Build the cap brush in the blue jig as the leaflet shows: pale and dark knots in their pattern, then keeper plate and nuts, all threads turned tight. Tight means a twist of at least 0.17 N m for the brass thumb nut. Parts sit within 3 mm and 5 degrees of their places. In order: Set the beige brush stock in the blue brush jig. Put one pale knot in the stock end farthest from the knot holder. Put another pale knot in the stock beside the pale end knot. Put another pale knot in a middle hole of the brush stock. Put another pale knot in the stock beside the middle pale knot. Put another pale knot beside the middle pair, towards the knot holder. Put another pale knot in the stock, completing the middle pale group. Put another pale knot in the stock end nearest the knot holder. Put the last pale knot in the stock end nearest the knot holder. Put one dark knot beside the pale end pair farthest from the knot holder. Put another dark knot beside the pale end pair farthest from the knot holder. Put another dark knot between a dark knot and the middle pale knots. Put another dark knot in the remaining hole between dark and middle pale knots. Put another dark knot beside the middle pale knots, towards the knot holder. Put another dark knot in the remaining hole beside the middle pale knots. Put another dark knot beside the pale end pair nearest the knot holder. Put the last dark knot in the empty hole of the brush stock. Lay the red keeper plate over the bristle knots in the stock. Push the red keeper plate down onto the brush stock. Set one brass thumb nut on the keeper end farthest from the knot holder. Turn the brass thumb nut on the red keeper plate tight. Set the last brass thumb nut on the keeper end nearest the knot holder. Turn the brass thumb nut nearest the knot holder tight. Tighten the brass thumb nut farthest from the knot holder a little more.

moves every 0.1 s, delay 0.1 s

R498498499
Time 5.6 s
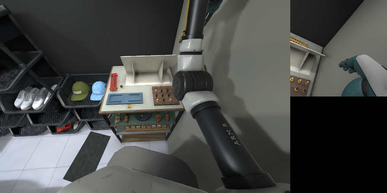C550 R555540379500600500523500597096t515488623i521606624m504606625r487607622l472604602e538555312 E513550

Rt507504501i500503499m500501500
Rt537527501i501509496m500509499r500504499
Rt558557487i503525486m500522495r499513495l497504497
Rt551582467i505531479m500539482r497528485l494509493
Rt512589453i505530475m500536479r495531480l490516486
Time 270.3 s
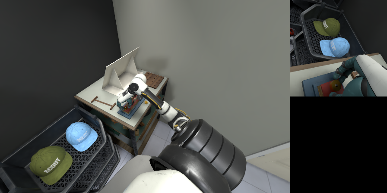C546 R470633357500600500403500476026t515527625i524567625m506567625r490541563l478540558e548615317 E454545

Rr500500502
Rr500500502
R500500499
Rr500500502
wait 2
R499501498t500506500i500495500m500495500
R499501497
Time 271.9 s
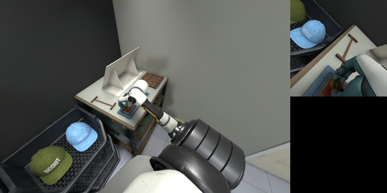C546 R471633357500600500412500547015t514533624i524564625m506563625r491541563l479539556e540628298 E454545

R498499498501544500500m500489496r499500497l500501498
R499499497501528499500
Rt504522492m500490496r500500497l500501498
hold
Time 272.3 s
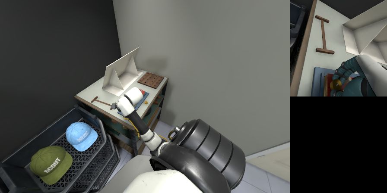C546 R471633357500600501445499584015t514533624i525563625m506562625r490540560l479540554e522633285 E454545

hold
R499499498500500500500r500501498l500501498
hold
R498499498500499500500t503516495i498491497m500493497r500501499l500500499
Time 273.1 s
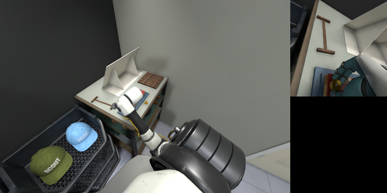C546 R471633357500600501433500574020t515530625i525565626m506564625r490541558l478540552e529632290 E454545

R500500499500453500500
R499500498500451500500i500501500
R499500497500449500500t500499500r500500502l500500502
R498499498499447500500i499499500r500501505l500500503
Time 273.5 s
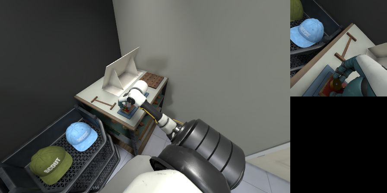C546 R470634357501600501402501518025t514527625i525568625m506567625r490540558l478540553e549621309 E454545

R499499499499454500500l501499503
R499498499499472501500r500500504l500500502
Rl500500502
Rr499500502l500500502
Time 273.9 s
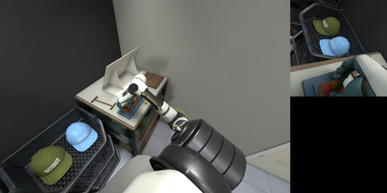C546 R471633357500600500403500475025t514527625i524567625m506567625r491541563l478540556e548616317 E454545

Rr499500502
Rt501505500i500495500m500495500r500500502l501499503
Rt501506500
R500500499500501500500i500494500m500495500
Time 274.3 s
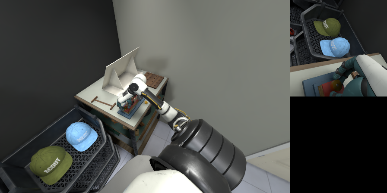C546 R470633357500600500403500476020t515530625i524564626m506565626r490541566l479539559e548616317 E454545

R500500498t500503499i500498499m500498499
R500500498501503500500t501512496i499494498m500494497r500500498l500500499
R500501498501521500500t502520493i498490496m500490495r500500497l500500497
R500500498500542500500t503523492i498489496m499489495l501500497
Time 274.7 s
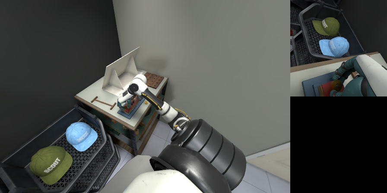C546 R471633357500600501401500485017t515532624i524564625m506564625r490541564l479539558e550616315 E454545

R500500497500553500500t502522492i498488496m499489495r500500497
R499499498501552501500r500500497l501501498
R498499498501551500500l500500498
R498499498501550500500m500489496r500500497l500500498
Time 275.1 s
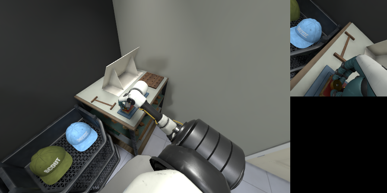C546 R471633357500600500415499553016t515532624i524563625m506563625r490541561l479540555e541628299 E454545

R498499498500546500500l500500498
R499499498500530499500r500501497l500501498
R500499498501513499500
hold
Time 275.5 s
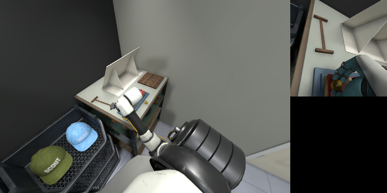C546 R471633357500600500446500584016t514532624i524563625m506563625r491541558l479540553e522633285 E454545

Rt504522492r499501498l500501498
hold
R499499498500498500500t502511497i499494499m500495498r500500499l500500499
R499499498500494500500t499500500i500499500m500501500r501499501l500499501
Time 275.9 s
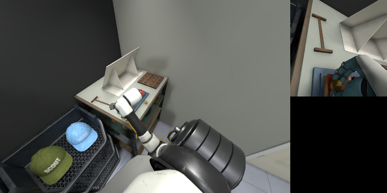C546 R471633357500600501445499584017t515532624i524563625m506563625r490542556l478541551e522633285 E454545

R499499499500483500500t499498500i500502500m500502500
R499500499500468499500t499497500i500503500m500504500r500500501
R499500499500457499500m500503500
R499500498500452500500i500502500
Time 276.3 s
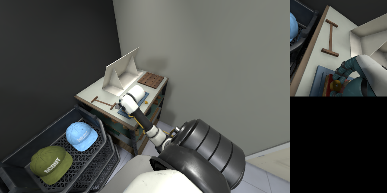C546 R471633358501600501419500558023t514529624i524566626m506567625r491541557l478540552e537629297 E454545

R499500498499450500500t500498500i500500499r500500502l501500502
R499500498499448500500
R499499498499446500500r500500503l501499502
R499498498499461501500i500501501r499500504l500498503
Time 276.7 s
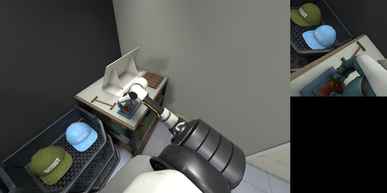C546 R471634357502600501400502493025t514527624i524566625m506567625r491541560l479540554e549618314 E454545

R499498498499480502500t501500500
Rr499500503l500500502
Ri499500500r500500502l501500502
Rr500500502
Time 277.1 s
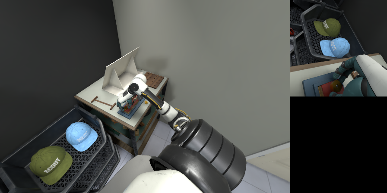C546 R471633357500600500403500475026t515527624i524567626m506567625r490541563l479538557e549615317 E454545

R499500499t500505500i499493500m500495500r500499503l500501502
Ri500494500l500501502
R500500499501501499500t500505500i500494500m500495500
Rt500502499i500497499m500498499
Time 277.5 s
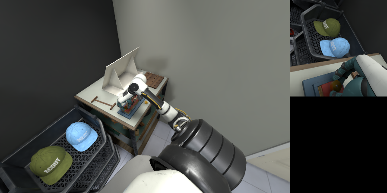C546 R471633357500600500403500476019t515530625i524563626m506564626r490540566l479539560e548615317 E454545

R500500499500509500500t501510497i499493498m500495498r500501498l500500499
R500500499500530500500t502519494i498489496m499491496r500500497l500500497
R500500498500548500500t502523492i498487496m499489495l501500497
R500500497501554500500r500500497
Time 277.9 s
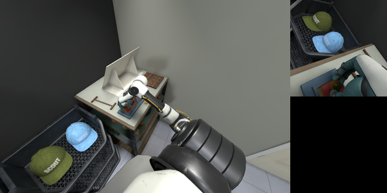C546 R471633357501600500400501501016t515532624i524563626m506562625r490540564l478539558e550617315 E454545

R499499498501552501500i497486495m500490496r500500497l501501498
R499499499501549500500i497486495l501500498
R499499499501549500500r500500497l500500498
R500499498501540499500l500500498
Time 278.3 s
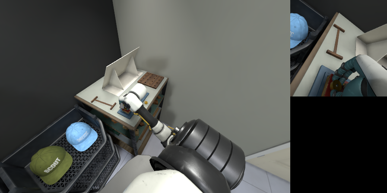C546 R471633357499600500430499571015t515532624i524562626m506562625r490540561l479540555e531632292 E454545

R500500498501523499500
Rr500501497l500501498
Rt503515495i498489496m500493497l500501498
hold
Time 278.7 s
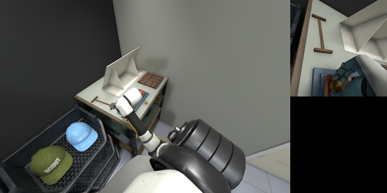C546 R471633357500600501446499584015t515532624i524562626m506562625r490541558l478540553e522633285 E454545

R500500498500500500500t503518494i498488496m500492497r500501499l500501499
Rr500501499l500501499
Ri497488496
Rr500501499
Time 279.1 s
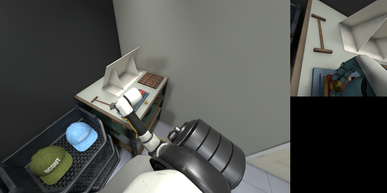C546 R471633357499600501446499584015t515532624i525562626m506562625r490542557l478542551e522633285 E454545

Rt502516495i497489497m500493497
R499499498500497499500t501508498i499495499m500497499
R500499498500492499500t500499500i501500500m500501500r500499500
R500499499500480499500t500497500i501502500m500502500
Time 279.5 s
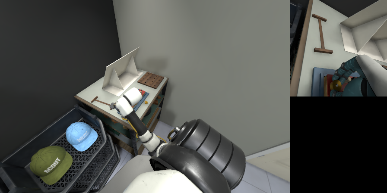C546 R471633357500600500443500582017t516531624i525563626m506563625r490542556l478542551e523633286 E454545

R499500499500465500500t500496500i500504500m500504500
R499500499500455500500
R499500498500451500500
R499500498500449500500i500502499r500500502l500499501
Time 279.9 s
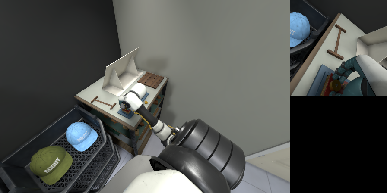C546 R471634358501600501409501541025t515527624i525567626m506567625r490541556l478542551e544626303 E454545

R499499498499446500500i500501499r500499506l500498504
R499498498499448501500i499500499l500499503
R498498498499464501500i499500500r500500503l501499505
R498498498500484501500r500500502l501499504
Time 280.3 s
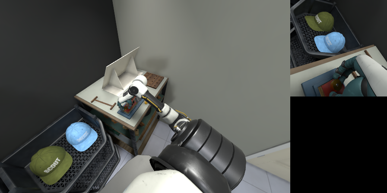C546 R471633357501600501402501478025t515527624i524567625m506567625r490540562l478540555e549616316 E454545

R499499498r500500502l501499504
hold
Rr500500502l500500502
Rt500504500i500495500m500495500r500500503
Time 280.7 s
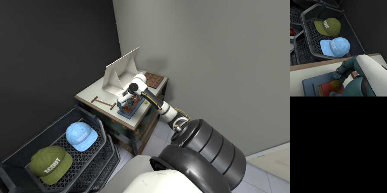C546 R471633357500600501403501475025t515527624i524568625m506567625r491540564l479539559e548616317 E454545

R500501499500501500500
R501500498t500504500i500495500m500495500
R501500498500501500500t499499500i500499500
R500500498500513500500t500507498i499496499m500496498r500500499l500500499
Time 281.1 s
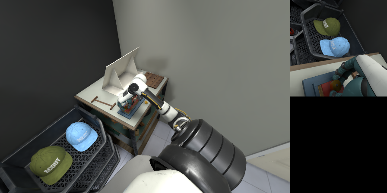C546 R471633357500600501403500476020t515529625i524564626m506563626r491540566l479539560e549615317 E454545

R500501498500535500500t502516495i498491497m500491496r500500497l500500497
R501500497500550500500t503523492i498488496m500489495l501500497
R500500497500553501500r500500497
R499500497501551500500t502520493m499489495r500500497l501501497
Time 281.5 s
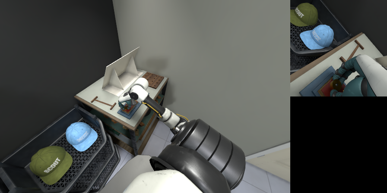C546 R471634357500600500405500532016t515532624i524564626m507563625r491540563l479539557e549623306 E454545

R499499497501550500500i498488496
R499499497501549500500r499500497
R499499497500537499500r499500497l500500498
R499499498500519499500
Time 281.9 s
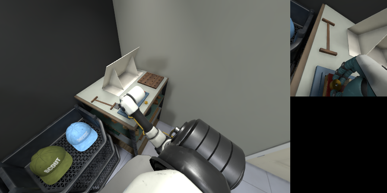C546 R471634357499600500442499582016t515532624i524563625m506562625r490540560l479540554e525633287 E454545

Rt503519493r500501497l500500498
Rt503516495i499490497m500491497l500501498
Rt502513496i499491497m500493497
Rt501516495i498490497m500492497r500501499
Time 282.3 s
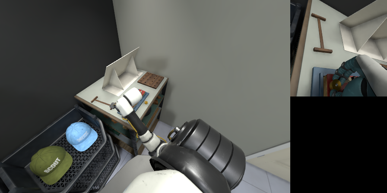C546 R471633357500600500446500584016t516531624i524563625m506562625r490541557l478541552e523633285 E454545

R499499498500497499500t500508497i499495498m500496498
R499499498500494500500t500501500i499500500m499500500r500500501l500499501
R499499498501483500500t500498500i500502500m500502500r500499501
R499500498501468500500t500497500i500503500m500504500
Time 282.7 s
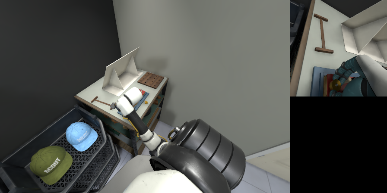C546 R471633357500600501438500579019t516530624i524565626m505562625r490541558l478540552e526633288 E454545

R500500498500457500500
R500500498499452500500m500502500
R499500498499450500500
R498499498499447500500
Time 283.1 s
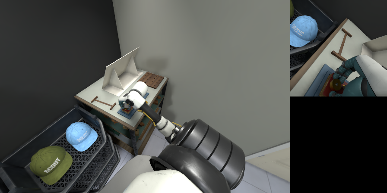C546 R471634357501600501404501528024t516528624i524567625m506566625r490540558l478540552e548622307 E454545

R498499498499446500500
R499498498500461501500m500501500r500500501l501500501
R499499498500481501500
Rr500500502l500500502
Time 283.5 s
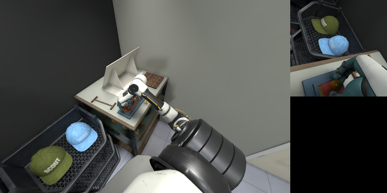C546 R471633357500600501403501476024t516528624i524567625m506566625r490540559l479540553e549616316 E454545

Rt499499500r500500503l500499502
Rr500500504l501498503
Rt499503501i500495500m501495500r500500506l501499505
R499499499
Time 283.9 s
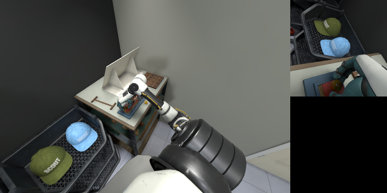C546 R471633357500600501403501475024t515527624i524566625m506566625r490540563l479538557e549616317 E454545

R499499499500501500500t500504500i500495500m500495500l500501503
Rt500505500i500499500m500501500
R500500498500509500500t500507498i499496499m499496498
R500500498500530500500t501515495i498492497m500492496r500500497l500500498
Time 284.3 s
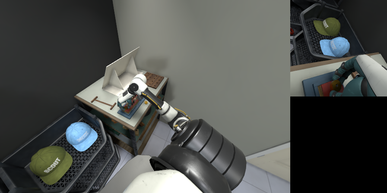C546 R471633357500600501402501479019t515531625i524564626m506565626r490540566l479539560e549616316 E454545

R500500498500548500500t502518494i498490497m499489496
R499499498501554501500t502516495l501500497
R499499498501552501500t502517494i498489496r500500497l501501497
R499499498501550500500t502520493i498488496m500490496
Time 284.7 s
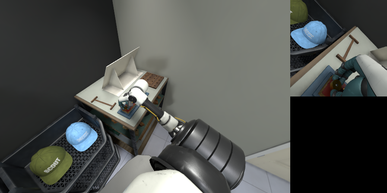C546 R471633357500600500410500544016t515532624i524563625m505562625r490540563l479539556e545626302 E454545

R499499498501549500500t502521492i498488496r500500497l500500498
R499499498501540499500r500500497l500500498
R499499498500523499500l500500498
Rr500501497l500501498
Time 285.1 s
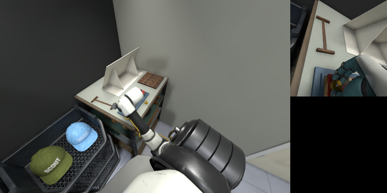C546 R471633357500600500445500584015t514533624i524563625m506562625r491540559l479540554e523633286 E454545

R500499499
hold
Rt503517495i498490497m500492497l500501499
R499499499501496499500t501506498i499496499m500497499l500500499
R499499499501491500500t500499500i500501500m500501500r500500501l500500501
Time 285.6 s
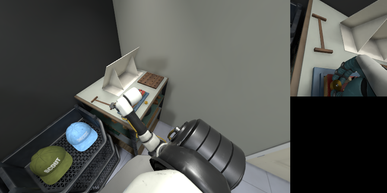C546 R471633357500600500446500584016t514532624i525563625m506562625r491541557l479541552e522633286 E454545

R500499499500477500500t500497500i500503500m500503500l500499501
R500500499500463500500t499497500i500504500m500504500
R500499499500454499500
R499500498500451500500
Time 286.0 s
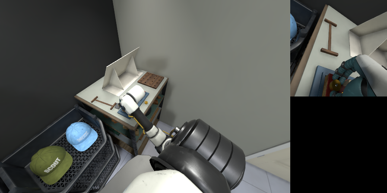C546 R471633358501600501420500559023t514528624i525566625m506566625r491541558l478540553e540628299 E454545

R499500497499450500500t500499500r500500502l500500502
R499500497499446500500i499500500
R499499498499450500500
R498498498499468501500t501499500r500500502l500500502
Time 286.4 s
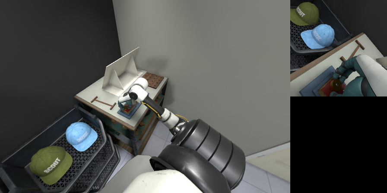C546 R471634357501600501400501495025t514527624i524567626m506567625r491541560l478540555e549617315 E454545

hold
R500499498500497501500m501501500r499500502
Rr499500502l500500502
R500500499500500500500
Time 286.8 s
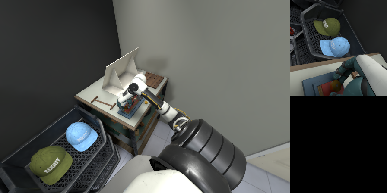C546 R471633357500600501403500475026t515527624i524567625m506567625r490541562l478540556e549615317 E454545

Rt500502500i500497500m500497500r500499504l501499503
R499501498t500504500i500495500m500495500
Rt500504500i500495500m500495500
R500501497500501500500t500504500i500499500m500495500
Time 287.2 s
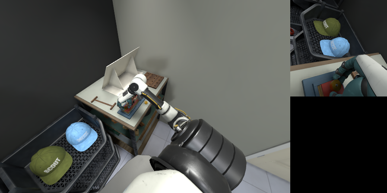C546 R471633357500600501403500475021t515529624i524564626m506564626r490540566l479539559e548616317 E454545

R500500498500502500500t500502499i500498499m500499499
R500501498500517500500t501510497i499494498m499495498r500501498l500500498
R500501498500538500500t503518494i498489497m499491496r500500497
R500500497500552500500t503521493i498488496m499489495l501500497
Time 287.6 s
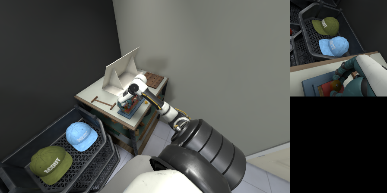C546 R471634357500600500401500483019t515530624i524563625m506563625r490540566l479539559e550616316 E454545

R500499497501553500500r500500497
R499500497501552500500i498487496r500500497l501501497
R499500497501550500500t503520493r500500497
R499499497500548500500r500500497l500500498
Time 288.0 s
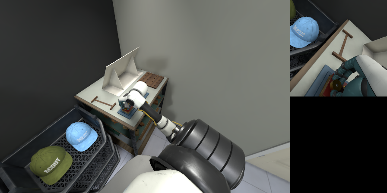C546 R471634357500600500418499558016t515531624i524563625m506562625r490540562l479540555e536630294 E454545

R499499497500534499500r500500497l500500498
hold
Rm500490496r500501498l500501498
hold
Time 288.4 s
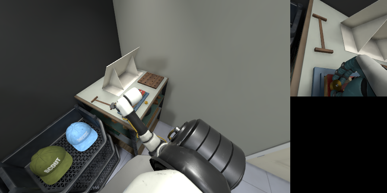C546 R471634357500600500446500584016t514532624i524563626m506562625r490540559l479540553e522633285 E454545

hold
R499499498501496500500t502516495i498490497m500492497r500501499
R499499498501490500500t501506498i499496499m500497499r500500499
R500500499500476500500t500499500i500501500m500501500r500499500
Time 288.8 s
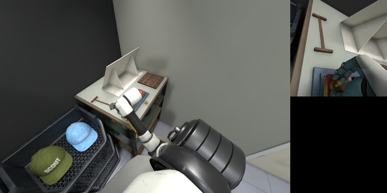C546 R471634357500600501443499582016t515531624i524563626m506561625r490541557l479541552e524633286 E454545

R499500499500462500500t499497500i500503500m500503500r500499501
R500500498500454499500t499497500i500503500m500504500
R499500497499451500500
R499500498499449500500t500499500
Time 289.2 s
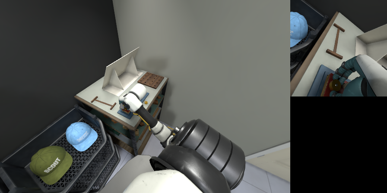C546 R471634357501600501411500545023t515528624i524567626m506565625r490540558l479541552e546625304 E454545

R499499498499446500500t500501500
R499499498500451501500t500501500i500501500m500501500r500500502l500499502
R498498498499471501500
R499499498499489501500
